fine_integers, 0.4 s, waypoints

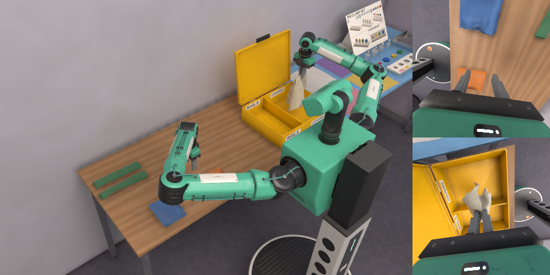R 576 -464 311, -1 -1 -100, -100 1 1, 7. L 511 347 194, 1 -1 -100, 100 -2 1, 50. Base. Camera -554 1061 1519, 59 -45 -67, -62 -79 -1
57621,-46400,31119,22048,-22239,2,742,51113,34682,19435,22294,21956,10,5039,0,0,0

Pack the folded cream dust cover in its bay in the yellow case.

56870,-34861,38162,22055,-22226,2,447,51112,34738,19422,22285,21947,-8,5039,5,-3,0
